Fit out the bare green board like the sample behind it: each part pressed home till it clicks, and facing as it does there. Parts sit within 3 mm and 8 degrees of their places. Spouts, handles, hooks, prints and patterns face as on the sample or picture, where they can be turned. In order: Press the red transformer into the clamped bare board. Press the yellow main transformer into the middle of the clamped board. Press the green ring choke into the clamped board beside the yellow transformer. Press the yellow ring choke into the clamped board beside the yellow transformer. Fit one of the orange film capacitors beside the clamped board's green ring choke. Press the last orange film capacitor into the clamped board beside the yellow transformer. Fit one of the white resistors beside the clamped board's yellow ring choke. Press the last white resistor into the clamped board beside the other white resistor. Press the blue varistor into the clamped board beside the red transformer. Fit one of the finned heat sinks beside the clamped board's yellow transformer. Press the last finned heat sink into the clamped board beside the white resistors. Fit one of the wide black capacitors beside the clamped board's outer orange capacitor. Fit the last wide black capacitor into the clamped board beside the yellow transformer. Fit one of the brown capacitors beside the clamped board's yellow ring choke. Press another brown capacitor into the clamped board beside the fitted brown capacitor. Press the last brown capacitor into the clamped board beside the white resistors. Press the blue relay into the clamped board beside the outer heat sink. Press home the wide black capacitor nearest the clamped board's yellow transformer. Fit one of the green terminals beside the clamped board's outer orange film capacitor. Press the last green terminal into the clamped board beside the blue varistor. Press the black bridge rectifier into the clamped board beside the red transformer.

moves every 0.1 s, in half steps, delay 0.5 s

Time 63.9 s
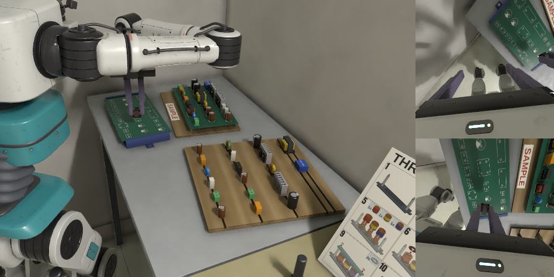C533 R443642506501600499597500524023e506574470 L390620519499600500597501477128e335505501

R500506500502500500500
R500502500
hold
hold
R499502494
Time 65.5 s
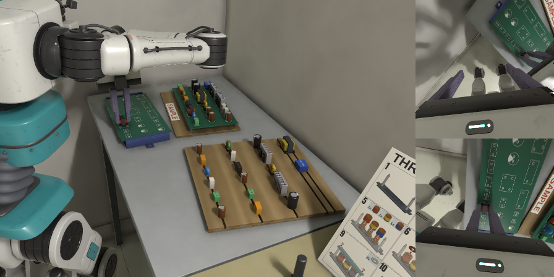C533 R435652507500600500591500541023e502579475 L390620519500600500597500477128e335505501

R500506500
R500512500
R500518498
R500522498
R500528498
R500534498
hold
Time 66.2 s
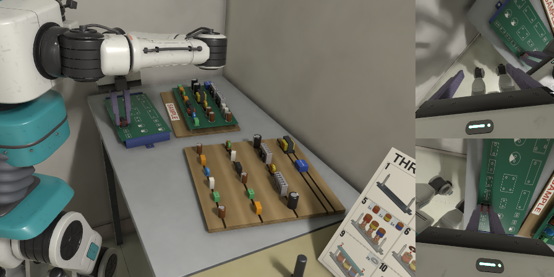C533 R435653507500600500591500542023e502579474 L390620519500600500597500477128e335505501

hold
R500520498
R500506500498500500513
R500502500
hold
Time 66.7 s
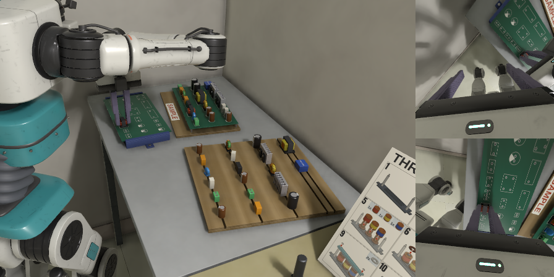C533 R435653507500600501591499542023e502579475 L390620519500600501597500477128e335505501

hold
R500500500
R500488500
R502474500
R506458499
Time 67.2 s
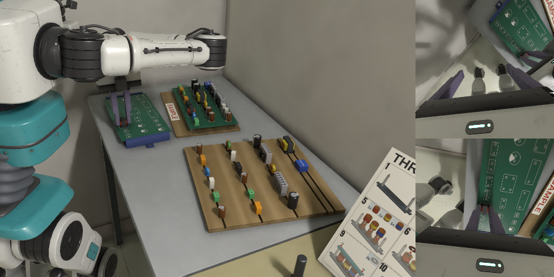C533 R435653507500600500591500542036e502579475 L390620519500600500597501477128e335505501

R516446496500502500500
R541454491e526466461
R569470487500504500516e538476432
R595488483500504500500e546486404
R612498477500504500500
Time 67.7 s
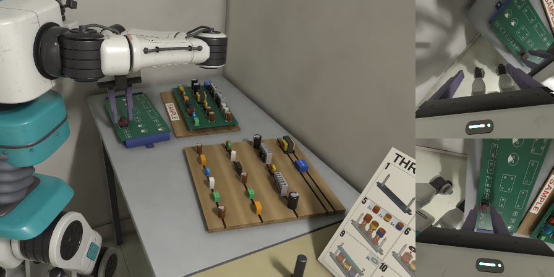C533 R435647507500600500591500542036e503577474 L390620519500600500597500477128e335505501

R619500475500506500500
R620500477498506500500
R620502477498506498500
R622502477500506498500
R622500477500504498500
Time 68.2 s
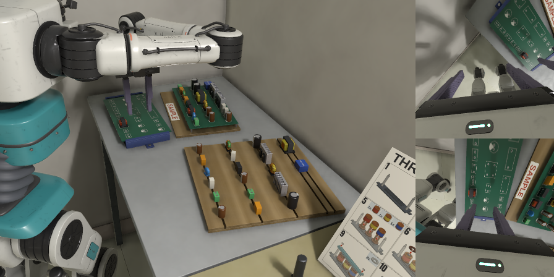C533 R456640504500600500592500539052e513571453 L390620519500600500597500477128e335505501

R620500477500504498500
R620500477500506498500
R620500477500506498500
R620500477500506498500
R620502477
